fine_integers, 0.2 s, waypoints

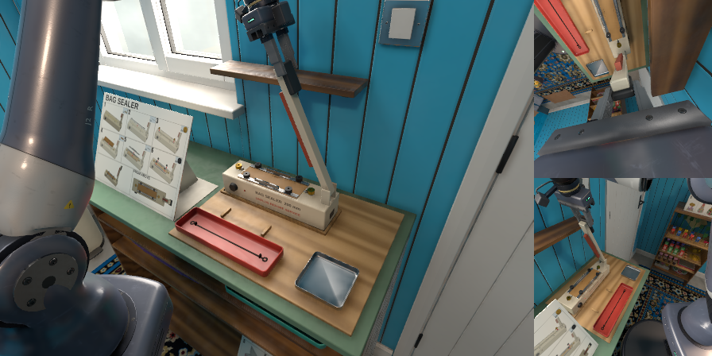R 502 -334 405, -21 -33 -92, 84 -55 0, 37. Base. Camera -168 -311 600, 81 4 -59, 1 -100 -6
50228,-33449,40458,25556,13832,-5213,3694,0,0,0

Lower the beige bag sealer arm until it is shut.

52961,-29371,37777,26056,14121,-4274,2577,-5,-3,-2
